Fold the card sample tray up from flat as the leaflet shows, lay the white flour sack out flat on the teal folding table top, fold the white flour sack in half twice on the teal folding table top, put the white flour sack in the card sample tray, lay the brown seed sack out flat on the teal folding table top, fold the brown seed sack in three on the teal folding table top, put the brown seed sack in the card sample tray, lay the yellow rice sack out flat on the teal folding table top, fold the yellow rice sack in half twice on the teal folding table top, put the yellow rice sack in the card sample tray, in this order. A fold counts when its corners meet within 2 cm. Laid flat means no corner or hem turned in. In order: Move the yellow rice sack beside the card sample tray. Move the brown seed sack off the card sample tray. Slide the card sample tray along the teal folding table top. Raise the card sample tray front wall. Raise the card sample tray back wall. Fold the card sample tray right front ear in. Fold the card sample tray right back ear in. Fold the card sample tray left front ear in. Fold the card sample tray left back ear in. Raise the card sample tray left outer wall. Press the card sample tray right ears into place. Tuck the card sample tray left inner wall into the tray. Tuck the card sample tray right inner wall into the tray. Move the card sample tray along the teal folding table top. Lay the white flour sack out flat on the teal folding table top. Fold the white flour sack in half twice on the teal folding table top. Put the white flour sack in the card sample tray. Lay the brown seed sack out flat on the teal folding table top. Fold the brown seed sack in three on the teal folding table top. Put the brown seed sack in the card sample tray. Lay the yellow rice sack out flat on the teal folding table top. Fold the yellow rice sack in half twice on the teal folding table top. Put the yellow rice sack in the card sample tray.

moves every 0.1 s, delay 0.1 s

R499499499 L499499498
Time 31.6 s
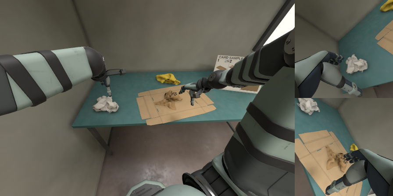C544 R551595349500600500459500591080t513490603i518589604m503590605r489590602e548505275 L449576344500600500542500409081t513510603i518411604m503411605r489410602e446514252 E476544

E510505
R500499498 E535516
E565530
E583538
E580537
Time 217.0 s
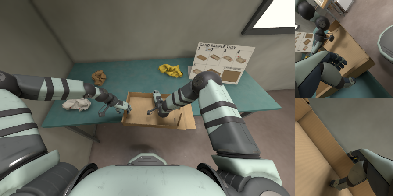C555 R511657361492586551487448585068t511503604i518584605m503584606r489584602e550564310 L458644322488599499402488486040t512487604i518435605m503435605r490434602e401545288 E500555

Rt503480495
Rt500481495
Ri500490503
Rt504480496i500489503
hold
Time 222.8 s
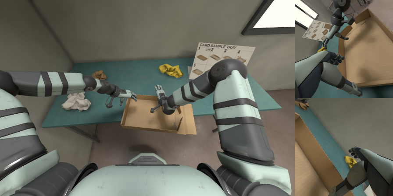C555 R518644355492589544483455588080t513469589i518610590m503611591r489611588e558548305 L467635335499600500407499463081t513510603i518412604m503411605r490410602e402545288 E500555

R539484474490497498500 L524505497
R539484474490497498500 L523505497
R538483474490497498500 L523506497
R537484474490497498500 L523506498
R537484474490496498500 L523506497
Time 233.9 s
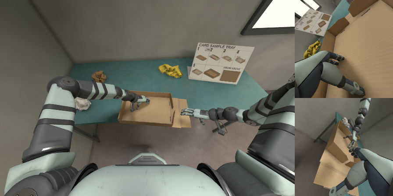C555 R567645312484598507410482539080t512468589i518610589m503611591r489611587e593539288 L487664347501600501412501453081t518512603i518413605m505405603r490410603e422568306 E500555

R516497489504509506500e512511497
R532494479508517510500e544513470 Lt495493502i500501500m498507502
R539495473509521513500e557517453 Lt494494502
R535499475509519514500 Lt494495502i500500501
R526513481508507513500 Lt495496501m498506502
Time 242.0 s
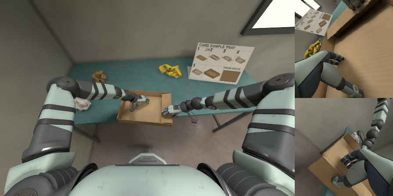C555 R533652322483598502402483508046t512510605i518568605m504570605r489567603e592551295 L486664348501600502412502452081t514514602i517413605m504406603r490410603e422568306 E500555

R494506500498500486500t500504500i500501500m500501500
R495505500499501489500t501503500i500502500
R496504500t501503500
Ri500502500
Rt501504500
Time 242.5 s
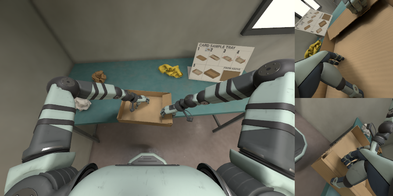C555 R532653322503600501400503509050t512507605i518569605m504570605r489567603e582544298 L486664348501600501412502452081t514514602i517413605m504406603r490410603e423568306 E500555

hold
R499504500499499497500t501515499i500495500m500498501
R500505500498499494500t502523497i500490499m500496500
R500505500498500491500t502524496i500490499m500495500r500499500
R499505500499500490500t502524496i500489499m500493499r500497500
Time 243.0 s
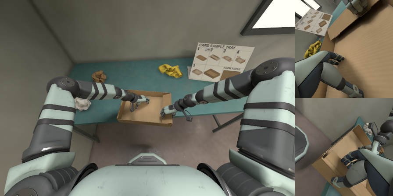C555 R532653322507600500401507508046t512510605i518568605m504570605r489567603e580544299 L486664348501600502412502452081t514514602i517413605m504406603r490410603e422568306 E500555

R499505499499500491500t502524495i499489498m500493499r500496500
R499505499498500491500t502525494i499488498m500493499r500496500
R499505500498500491500t503526493i500488498m500493499r500496500
R499506500499500491500t503526493i500489498m500494499r500496500
R498505500500500493500t503526492i500489497m500494499r500496500
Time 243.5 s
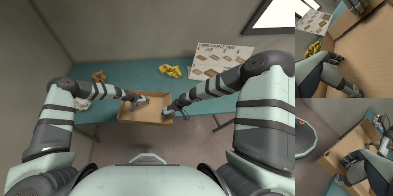C555 R534655322525597498403525508030t512518604i517560605m504562604r489562603e570540301 L486664348501600502412502452081t514514602i517413605m504406603r490410603e422568306 E500555

Rt503526492i500488497m500494499r500497500
Rt502519495i500493499m500497500
R496502500499500500500t502513497i500498500m500501501
Rt501509498i500501500m500503501
R496503500t501506499i500503500m500503501
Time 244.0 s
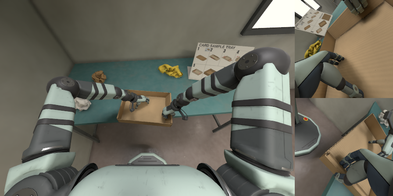C555 R535655322531595498405531509023t512521604i518556604m504557604r489558603e566539302 L486664348501600502412502452081t514514602i517413605m504406603r490410603e422568306 E500555

Rt501504500i500503501
Rt501504500i500503501m500501500
Rt501503500i500503501m500501500
Rm500501500
Rt500503499
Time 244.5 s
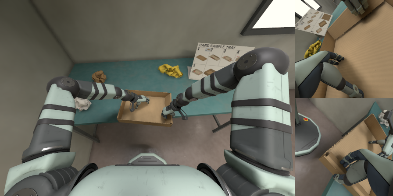C555 R534655321531595498405531508030t512517605i518560605m504561605r489558603e567539302 L486664348501600501412502452081t514514602i517413605m504406603r490410603e423568306 E500555

Rt500503500m500501501
Rt500502500m500501500
R499505499500500503500t500501500m500499500
R500508498500500506500t500501500m500500499
R502509497500500507500t500501500i500501500r500501500
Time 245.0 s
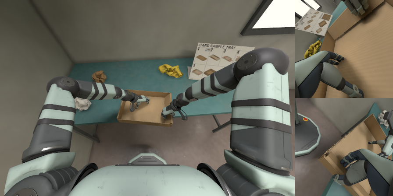C555 R534656321529596498405529508033t512515605i518561605m504562605r489558603e568540302 L487664348501600501412502452081t514514602i517413605m504406603r490410603e423568306 E500555

R502509497500501507500t500501500m500501500
R501510498500501506500i500501500
R501510499500500505500
R501510500499500504500
R501509500499500504500t501501500
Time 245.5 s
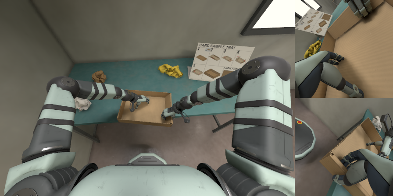C555 R534660320517598499402517508035t512515605i518563605m503562605r489560603e575545302 L486664348501600501412502452081t514514602i517413605m504406603r490410603e423568306 E500555

R501507500
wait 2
Rm500499501
Rt500501500m500496501
Rt500502500m500501500
Rt500509498i500496499m500499499r501498499
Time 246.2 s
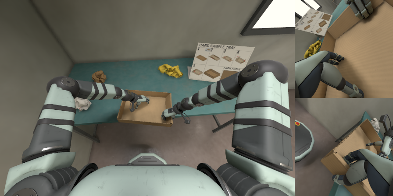C555 R534662320513599499401513508034t513515605i518563605m503562606r489560602e577548302 L486664348501600501412502452081t514514602i517413605m504406603r490410603e423568306 E500555

Rt501510498
R501503500i500496500m500498500
Ri500496500m500498500r500499500
Rt501509499i500495500
R501503500500500500500t501511498i500494499m500497499
R502502500500500502500
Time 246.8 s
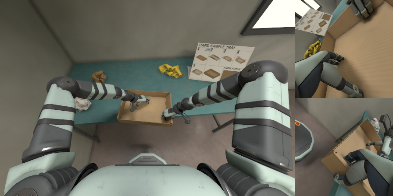C555 R534662320513599499401513508031t513517604i518561605m504561605r490559602e577548302 L486664348501600501412502452081t514514602i517413605m504406603r490410603e423568306 E500555

R502502500500501504500t501513497i500493498m500496499r500498500
R501502500501501506500t501513497i499493498r500497499
R501501500501500506500t501513497i499493498m500496499r500497499
R501500500500500506500t501514497i499493499r500496499
R501501501500500506500t502515497i500492499m500496499
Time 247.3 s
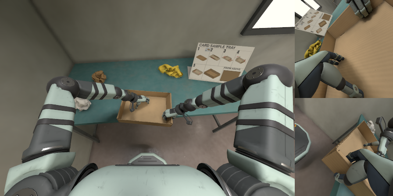C555 R535662320506600500401506509026t513521604i517559604m503560604r490558602e581550301 L486664348501600501412502452081t514514602i517413605m504406603r490410603e422568306 E500555

R501501501500500507500t502516496i500491498m500495499e515511495
R501501501501500507500t502517496i500490498
R500501501501500506500t502518495i500489497m500494498
R500501501500500506500t502518494i500489497r500496499
R500501501500500507500t502519494i500488497
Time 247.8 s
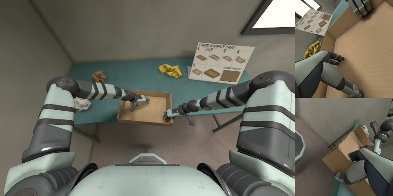C555 R536661320494600501401494508023t513523604i518558605m503558605r489557602e588554299 L486664348501600502412502452081t514514602i517413605m504406603r490410603e422568306 E500555

R500501501501500507500t502520494r500496499
R500500500501501506500t502520493i499488496m500494498
R500500500500501505500t502521493i499487496
R499501501500500505500t502522492r501495499
R500500501501500505500t502523492i499486496m501493498
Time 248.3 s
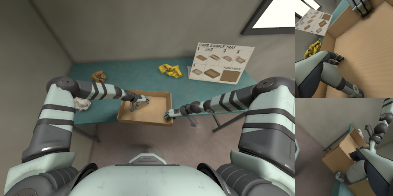C555 R536661320484599501402483509021t513524603i518557605m503557604r489557602e593558297 L486664348501600501412502452081t514514602i517413605m504406603r490410603e422568306 E500555

R500500501501500505500
R500500501500500505500t503524491i500485495r500494498
R500500501500500505500t503525490i500484494m500492497
R500500501500500504500
R500500501501501503500t503527489i499483494
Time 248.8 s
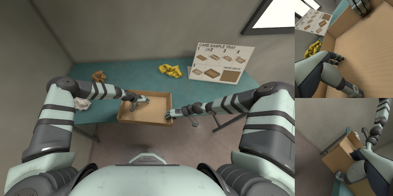C555 R537661320475597502403475508020t513524603i518557605m504557605r489557602e596561295 L486664348501600501412502452081t514514602i517413605m504406603r490410603e422568306 E500555

R500500501501501504500
R500500501500500504500t503528488i499482493m500491496r501493498
R500500501500500503500
Rt503529487i499481493m500490496
Rt503530486i500480492r500492498
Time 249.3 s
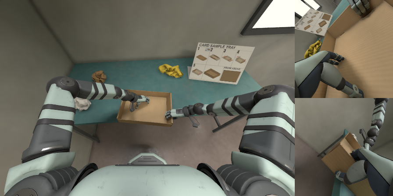C555 R537661320471596502405470508019t513525603i517557605m503557605r489557602e597563294 L486664348501600501412502452081t514514602i517413605m504406603r490410603e422568306 E500555

hold
Rt504531485i500479491m501489495r501491497
Rt504532484i499478491
hold
Rt504533483
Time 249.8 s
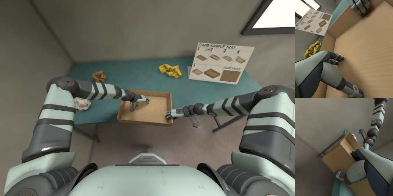C555 R537661320470596503405470508017t513526603i518556605m504556604r490556602e597563294 L486664348501600501412502452081t514514602i517413605m504406603r490410603e422568306 E500555

R498500501500500500500
R498500501500500498500
R498500500500500496500
R498501500499500496500
R498501500499500496500
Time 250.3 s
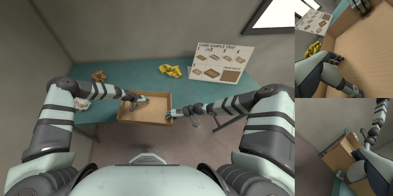C555 R537661320474596503404474508014t514527603i519554604m504555603r490554601e596562295 L486664348501600502412502452081t514514602i517413605m504406603r490410603e422568306 E500555

R498501500500500496500
R498502500500501495500
R498502500499501495500
R498502500499500495500
R499502500499500495500t503533482i498481491m500492497
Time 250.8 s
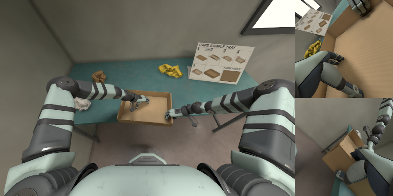C555 R537661320481598502402481508014t514527603i519553604m504554603r490554601e594559296 L486664348501600502412502452081t514514602i517413605m504406603r490410603e422568306 E500555

R499503500499500495500
R499503500499500495500
R499503500499500496500
hold
R500503500
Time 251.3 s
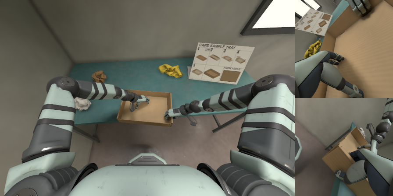C555 R537661321489599501401489508014t514526603i519552603m504553603r490553601e591556298 L486664348501600501412502452081t514514602i517413605m504406603r490410603e423568306 E500555

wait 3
R499503500500500500500
R498502500500500501500
R498502500499500501500t504535481i497482492m500494498r500496499
R497502500499500501500
R497502501500500502500
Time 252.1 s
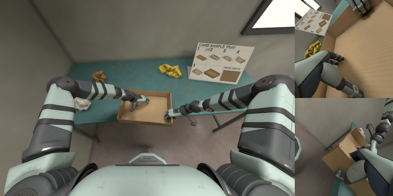C555 R536661320487599501401487508014t513526603i516552603m504553603r490553601e591556298 L486664348501600502412502452081t514514602i517413605m503406603r490410603e422568306 E500555

R497502501500500503500
R498501502500500504500
R498501502500501504500 L495514497498500502500
R498500502501501504500
R498500502501500505500
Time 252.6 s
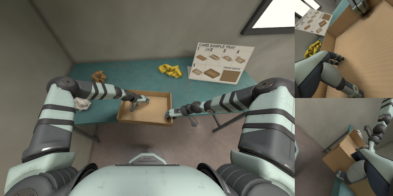C555 R537661320482598501402482508014t512526603i514552603m503553603r490553601e593558297 L486664348501600502412502452081t514514602i517413605m504406603r490410603e422568306 E500555

R498500502500500505500
R498500502500500505500
R498500502501501504500 Lt499492503
R498499502501501504500
R498499502501500504500t504533482r500495499
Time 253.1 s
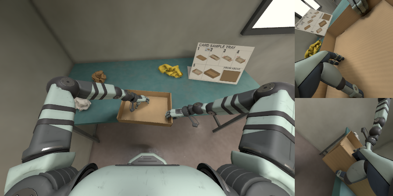C555 R537661320475597502404474508012t513527603i514552603m503553603r490553601e595561295 L486664348501600502412502452081t514514602i517413605m504406603r490410603e422568306 E500555

R498499502501500504500 Lt499493502m500505502
R498499502500500504500 Lt499494502i500499500
hold
hold
R496499502501501499500t504531483i503482492r501496499
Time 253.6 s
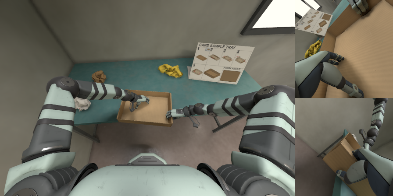C555 R537661320470595502405470508011t512529602i514552603m503553603r489552601e597564294 L486664348501600502412502452081t514514602i517413605m504406603r490410603e422568306 E500555

R496500502500501497500 Lt499493502
R496500502500500496500
R497500502500500496500 Li501500500
R497501501500500496500 Lt499490503i500501500m500506502
R497501501499500496500 Lt499488504i500502501
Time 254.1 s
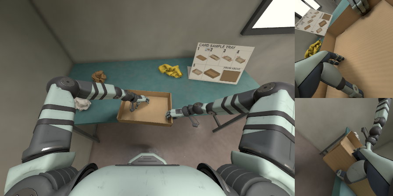C555 R537661320476597502403476508010t513529602i516551603m504552603r490552601e595561295 L486664348501600502412502452081t514514602i517413605m504406603r490410603e422568306 E500555

R497501501499500496500
R497501501499500495500 Lt499489503
R497501501500500495500 Lt499492502i501501500
R497502501500500495500 Lt499493502i501500500
R497502501499500495500 Lt499491503
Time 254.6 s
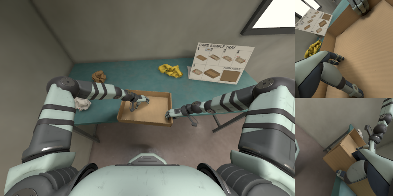C555 R537661320484599502402484508010t513529603i516551603m504552603r490552601e592558297 L486664348501600502412502452081t514514602i517413605m504406603r490410603e422568306 E500555

R497502501499500495500 Lt499491503
Rt502531483i501484493r500497499
R498502501 Lt499492502
Lt499494502m500505502
Li500499500
Lt499492502i500501500
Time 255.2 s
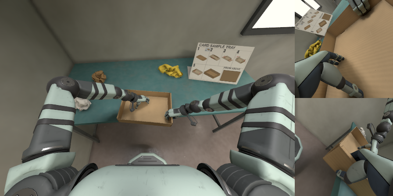C555 R537661321489599501401489508010t513528603i517551603m504552602r490551601e590556298 L486664348501600502412502452081t514514602i517413605m504406603r490410603e422568306 E500555

R498502501500500503500
R499501501500500507500 Lt499491503m500506502
R499500501500500509500 Lt499487504i500502501m500507503
R498500501501500509500 Lt499484504i500503501m500508502
R498500501501500510500 Lt499485504
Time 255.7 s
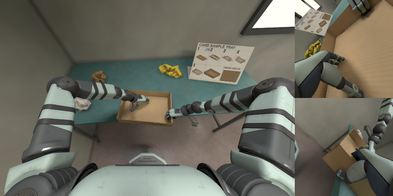C555 R537661320481598501402481508010t513528603i517551603m504552602r490552601e593559296 L486664348501600502412502452081t514514602i517415605m504407603r490410603e422568306 E500555

R498499501501500509500 Lt499488503i500502500m500507502
R497499501501500506500 Lt499490503i500501500m500506502
Ri500484493
L494514496
Rt502529484
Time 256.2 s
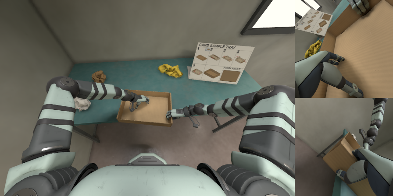C555 R537661320470595503405470508009t513529602i518551603m504552603r489552601e597564294 L486664348501600502412502452081t513514602i517415606m504407603r490410603e422568306 E500555

Ri499485494 Lt499491503i501499500
R496499501500500499500r500496498 Lt499492503m500505502
R496499501500500497500 Li501499500
R496500501500500496500i500485493
R496500501500500496500r500495498 Lt499493502
R496500501500499496500
